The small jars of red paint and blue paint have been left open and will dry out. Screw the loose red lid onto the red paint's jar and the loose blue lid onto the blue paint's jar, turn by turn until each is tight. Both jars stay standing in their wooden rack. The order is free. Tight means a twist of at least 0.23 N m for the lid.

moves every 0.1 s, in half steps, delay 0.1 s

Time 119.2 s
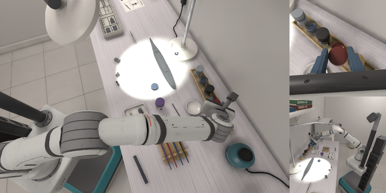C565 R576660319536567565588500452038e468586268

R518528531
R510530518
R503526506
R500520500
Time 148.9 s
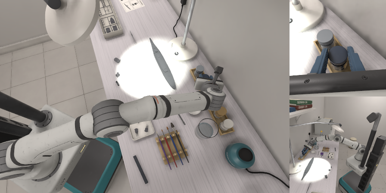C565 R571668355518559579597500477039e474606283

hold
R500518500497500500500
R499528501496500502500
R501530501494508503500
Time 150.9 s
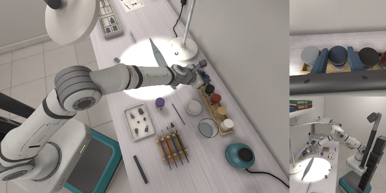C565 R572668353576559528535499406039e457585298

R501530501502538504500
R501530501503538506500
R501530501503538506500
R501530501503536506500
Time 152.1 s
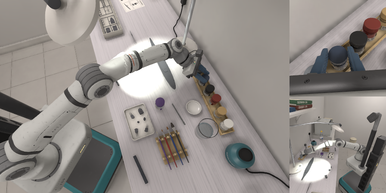C565 R571669352575558468461499408039e457607315

hold
hold
hold
R500500500
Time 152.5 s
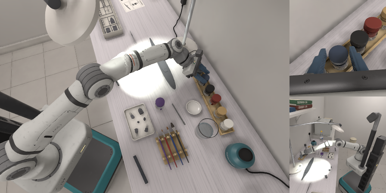C565 R571669352575559468461500408047e457607315

hold
hold
R500498500500492500500
R500494500500482500500
R501494501500472500500
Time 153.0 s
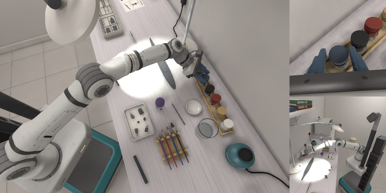C565 R572669352576559472465500406047e457602313

R501498501499466501500
R500500500499464501500
R499500501500464500500
R499500504500464500500
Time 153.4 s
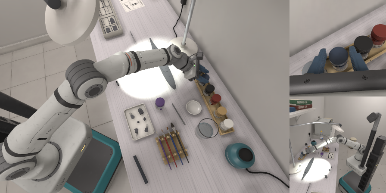C565 R572668353580559491489500401047e456592307

R500500503500464500500
R499500501500464500500
R500500500499464501500
R499500501499464501500
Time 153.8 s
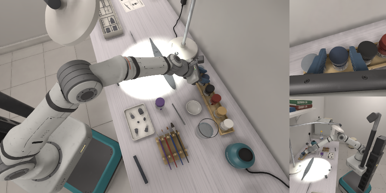C565 R572668353580559513517500401047e456586301

R499500501500464500500
R499500501500464500500
R500500500500464500500
R499500501500464500500
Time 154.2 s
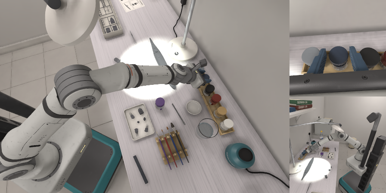C565 R572668354574559532540500408047e457585296

R499500501500464500500
R499500501499466501500
R499500501499466501500
R499500501500464500500
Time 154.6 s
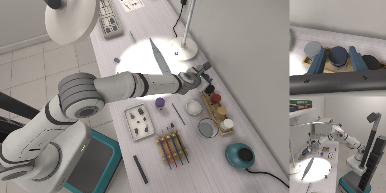C565 R572668354563560550563500422047e461585291

R497500500500464500500
R499500499500464500500
R499498501500464500500
R500500500500464500500
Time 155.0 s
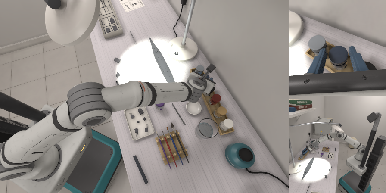C565 R571668354545560567583500445047e467592286

R497500500500466500500
R499500499500474500500
R500498500500482500500
R500498500501490499500
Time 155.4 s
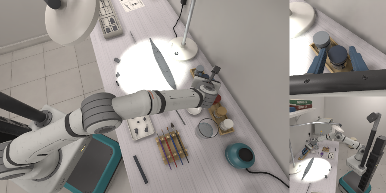C565 R571668355529560575593500464047e471600284

hold
hold
R500500500500500500460
R500500500500500500460
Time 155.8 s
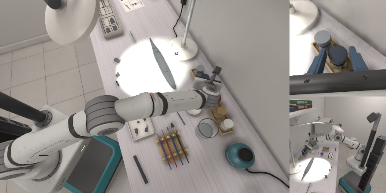C565 R571668355526559576595500467047e471601283

R500500500500500500460
hold
R500498500500500500461
hold
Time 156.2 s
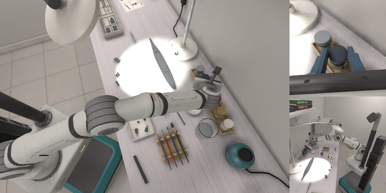C565 R571668355526559576595500467039e472601283

R500502500
R499514501499500501500
R499526501496502502500
R499528501494510503500
R500528500496520504500
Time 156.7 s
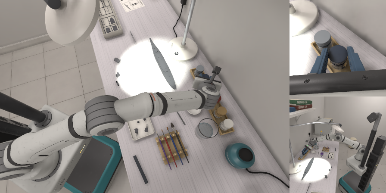C565 R571668355529559575593499464039e471600284

R501528501497528503500
R501528501497534503500
R501528501497538503500
R501528501497538503500
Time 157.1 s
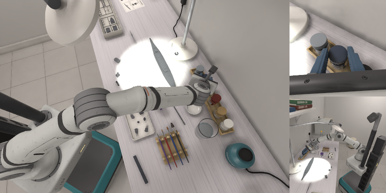C565 R572668354546559566582500443039e466591286

R501528501499538504500
R501528501499538504500
R501528501499538504500
R501528501499538504500
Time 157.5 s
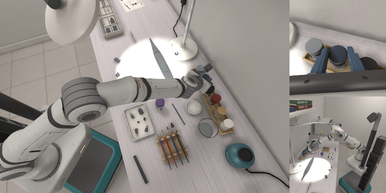C565 R572668354561559553566500425039e462587290

R501528501499538504500
R501528501499538504500
R500528500499540504500
R500528500499540504500
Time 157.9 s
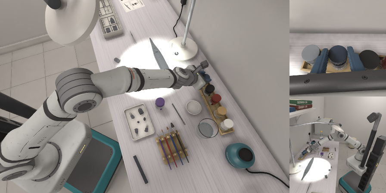C565 R572668354573559534542500409039e459585295

R499528499502538504500
R500528497502538504500
R500528497500538506500
R500528497500538506500
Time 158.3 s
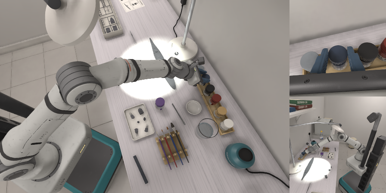C565 R572668353580559508510500401039e456589303

R500528497502538504500
R501528496503538506500
R501528496503538506500
R501528496502538504500
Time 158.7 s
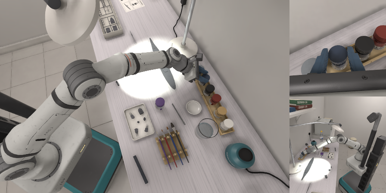C565 R572669353580559489486500401039e456594308

R500530497502534504500
R501526496502526504500
R500516497502514504500
R501504499501504501510
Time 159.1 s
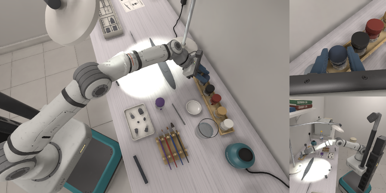C565 R572669352576559471464500407039e457605314

R501502499500500500509
R500502500
hold
hold
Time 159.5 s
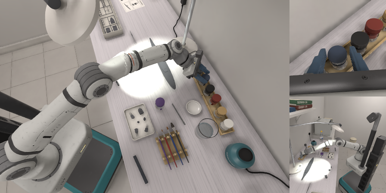C565 R572669352576559471464500407048e457605314

hold
R501498501500492500500
R503496503500480500500
R504494501500472500500
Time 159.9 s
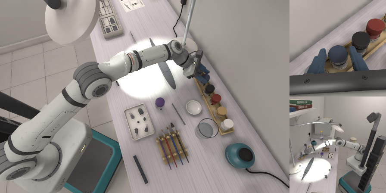C565 R572668353578559477471500404048e457601313

R503498503500466500500
R500500503500462500500
R497500503499462501500
R499500501499462501500
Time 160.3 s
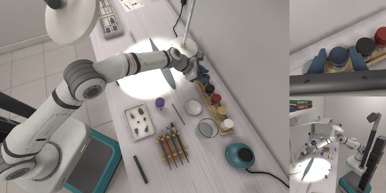C565 R572668353581559498498500400048e456591307

R500500503500462500500
R499500501500462500500
R499498501500464500500
R500500500500464500500
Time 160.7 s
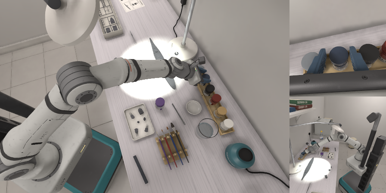C565 R572668354578559521526500403048e457586300

R499500501500462500500
R499500501500462500500
R499500501500462500500
R499500501500462500500
